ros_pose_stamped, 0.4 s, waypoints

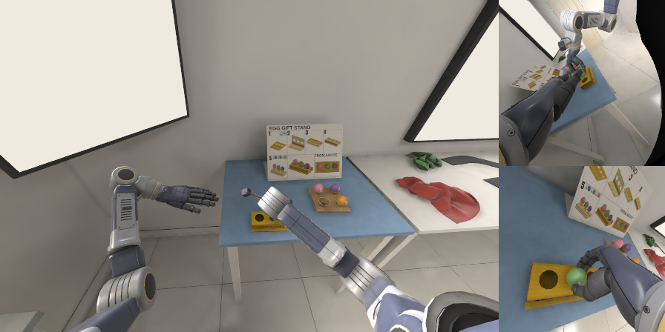R 532 -179 877, 5 0 -100, 82 -58 4, 33, tips 15 22 124, 24 71 126, 6 70 126, -10 43 56, -22 42 51. L 534 138 936, -1 -30 -95, 4 95 -30, 30, tips 56 -104 75, 27 -144 97, 4 -153 102, -17 -144 98, -40 -121 88. Camera 120 -13 1437, 79 -12 -59, -15 -99 0
right_pose: {position: {x: 0.5318, y: -0.1794, z: 0.8773}, orientation: {x: 0.887, y: 0.460, z: 0.024, w: 0.010}}
right_gripper: {position: 0.0334}
right_thumb: {thumb_x: 0.0155, thumb_y: 0.0220, thumb_z: 0.1245}
right_index: {index_x: 0.0241, index_y: 0.0709, index_z: 0.1257}
right_middle: {middle_x: 0.0063, middle_y: 0.0700, middle_z: 0.1255}
right_ring: {ring_x: -0.0102, ring_y: 0.0431, ring_z: 0.0561}
right_little: {little_x: -0.0221, little_y: 0.0423, little_z: 0.0507}
left_pose: {position: {x: 0.5344, y: 0.1379, z: 0.9357}, orientation: {x: -0.018, y: -0.988, z: 0.151, w: 0.003}}
left_gripper: {position: 0.0299}
left_thumb: {thumb_x: 0.0556, thumb_y: -0.1037, thumb_z: 0.0748}
left_index: {index_x: 0.0269, index_y: -0.1438, index_z: 0.0969}
left_middle: {middle_x: 0.0041, middle_y: -0.1534, middle_z: 0.1017}
left_ring: {ring_x: -0.0173, ring_y: -0.1445, ring_z: 0.0977}
left_little: {little_x: -0.0397, little_y: -0.1208, little_z: 0.0880}

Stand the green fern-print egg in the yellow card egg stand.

right_pose: {position: {x: 0.5320, y: -0.1787, z: 0.8755}, orientation: {x: 0.887, y: 0.460, z: 0.023, w: 0.010}}
right_gripper: {position: 0.0403}
right_thumb: {thumb_x: 0.0154, thumb_y: 0.0180, thumb_z: 0.1246}
right_index: {index_x: 0.0242, index_y: 0.0753, index_z: 0.1258}
right_middle: {middle_x: 0.0063, middle_y: 0.0746, middle_z: 0.1256}
right_ring: {ring_x: -0.0104, ring_y: 0.0430, ring_z: 0.0559}
right_little: {little_x: -0.0217, little_y: 0.0423, little_z: 0.0506}
left_pose: {position: {x: 0.5345, y: 0.1378, z: 0.9352}, orientation: {x: -0.018, y: -0.988, z: 0.151, w: 0.003}}
left_thumb: {thumb_x: 0.0560, thumb_y: -0.1036, thumb_z: 0.0745}
left_index: {index_x: 0.0272, index_y: -0.1437, index_z: 0.0967}
left_middle: {middle_x: 0.0041, middle_y: -0.1536, middle_z: 0.1018}
left_ring: {ring_x: -0.0172, ring_y: -0.1445, ring_z: 0.0976}
left_little: {little_x: -0.0402, little_y: -0.1229, little_z: 0.0849}
